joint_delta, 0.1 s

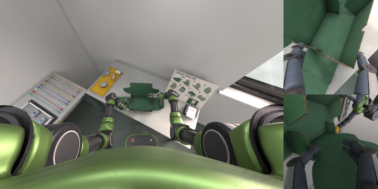R joints 7 6 71 32 -68 -104, 527 -87 122, 17 92 -35, -17 38 91, 59, tips 0 -38 146, 12 38 146, -12 38 146. L joints 6 0 78 36 -104 -8, 455 114 85, 34 -56 -75, -94 -27 -23, 126, tips 0 77 145, 12 -74 147, -12 -74 147. Torso joints 805. Base. Head 0 62. Camera 92 1 992, 47 0 -88, 0 -100 0

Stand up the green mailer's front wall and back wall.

R502506473508505489533t500467496i500500500m500500500 L491571429506465536500t500497501i500500500m500501500 T499 B500500500
